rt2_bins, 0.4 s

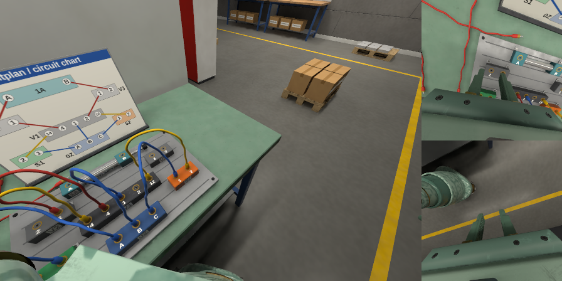R 331 -397 178, 1 1 -100, 75 -66 0, 34. L 161 533 174, 3 3 -100, 85 -52 1, 34. Base. Head 12 47. Camera 142 17 497, 66 14 -74, 21 -98 0

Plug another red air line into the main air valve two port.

0 128 128 128 128 128 128 177 144 169 122 154 103 166 177 128 128 128 128 128
